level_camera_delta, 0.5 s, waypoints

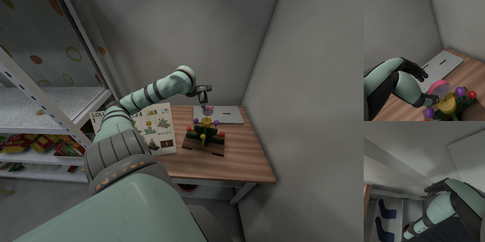R 245 583 -189, -12 27 95, 74 67 -10, 81, tips 13 -10 103, 18 89 104, 3 90 105. L 90 345 461, 35 93 -10, -25 0 -97, 42, tips 13 -12 105, 17 -66 106, 4 -67 105. Base. Head 56 42. Camera 639, -4 70 72, 100 5 0

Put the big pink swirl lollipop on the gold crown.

R500500500 L471434493500500500502t500501500i500499500m500499500 B500500500 E500500
